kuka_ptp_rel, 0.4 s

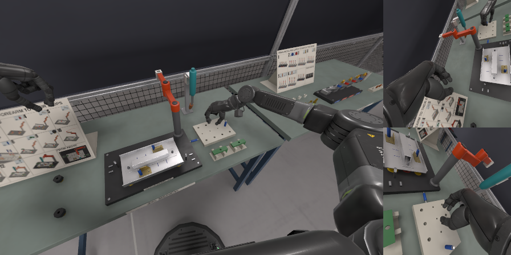R joints 75 48 -85 80 107 -46 -40, 552 -199 117, 5 8 -100, 50 86 10, 22, tips 15 28 125, 24 65 125, 6 65 125, -10 41 66, -21 40 59. L joints 70 64 -31 97 90 -94 -7, 452 359 371, 0 0 -100, -82 57 0, 12, tips 15 -33 125, 24 -60 126, 6 -61 125, -10 -40 66, -22 -39 60. Torso joints 375. Base. Head -9 47. Camera 72 -12 617, 67 -11 -73, -15 -99 0

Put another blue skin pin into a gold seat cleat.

R: PTP_REL {A1 -1.60, A2 -3.07, A3 4.59, A4 -19.51, A5 8.88, A6 -9.26, A7 -18.16}
L: GRIP(12.3)
